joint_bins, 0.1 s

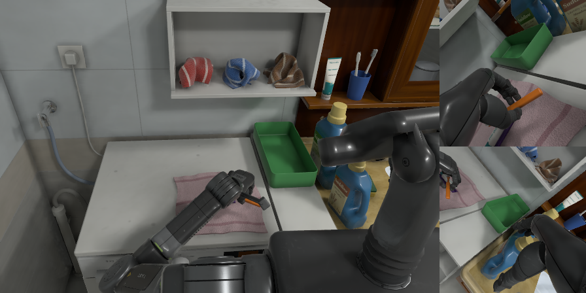R joints 68 67 -38 133 76 -80 34, 400 -219 242, 13 6 -99, 89 43 15, 96, tips 15 -12 123, 21 106 124, 4 106 125, -13 107 122, -28 104 102. L joints 36 37 -39 122 29 -69 26, 484 107 72, 28 -9 -95, -84 46 -29, 10, tips 15 -32 124, 24 -57 126, 6 -57 125, -10 -43 56, -22 -42 51. Torso joints 292. Base. Camera -252 249 786, 81 -7 -58, -6 -100 3

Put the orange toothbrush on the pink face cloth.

128 128 128 128 128 128 128 255 128 128 128 128 128 128 128 128 128 128 128 128 128 128 128 122 127 131 131 116 126 138 0 128 128 128 128 128 128 128 128 128 128 128 128 128 128 128 128 128 128 128
